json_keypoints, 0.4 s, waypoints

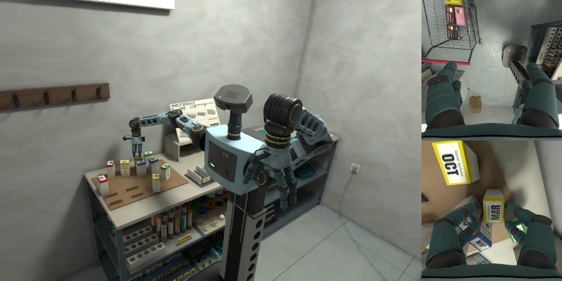R 210 -750 136, 0 2 -100, -50 -87 -2, 48, tips 19 -32 131, 19 32 131, -19 32 131, -19 -32 131. L 343 436 582, 0 0 -100, 0 -100 0, 112, tips 19 66 131, 19 -66 131, -19 -66 131, -19 66 131. Base. Camera 838 778 969, -59 -70 -40, -78 62 6
{"right": {"points": [209.6, -752.3, 256.0, 226.6, -720.6, 136.6, 192.8, -779.5, 135.5], "thumb": [19.0, -31.8, 130.9], "index": [18.6, 32.4, 130.9], "middle": [-18.6, 32.4, 131.4], "ring": [-18.6, -32.4, 131.4]}, "left": {"points": [342.7, 436.4, 701.6, 342.6, 370.5, 581.6, 342.6, 502.2, 581.6], "thumb": [18.6, 66.1, 131.1], "index": [18.6, -66.1, 131.0], "middle": [-18.6, -66.1, 131.0], "ring": [-18.6, 66.1, 131.0]}, "base": [0.0, 0.0, 0.000]}

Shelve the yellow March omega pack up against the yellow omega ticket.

{"right": {"points": [208.7, -753.0, 224.6, 225.6, -723.3, 104.6, 191.7, -782.4, 104.5], "thumb": [19.0, -32.0, 130.9], "index": [18.6, 32.5, 130.8], "middle": [-18.6, 32.5, 131.6], "ring": [-18.6, -32.5, 131.7]}, "left": {"points": [342.6, 437.3, 701.3, 342.6, 371.3, 581.4, 342.5, 503.0, 581.3]}, "base": [0.1, 0.0, 0.000]}
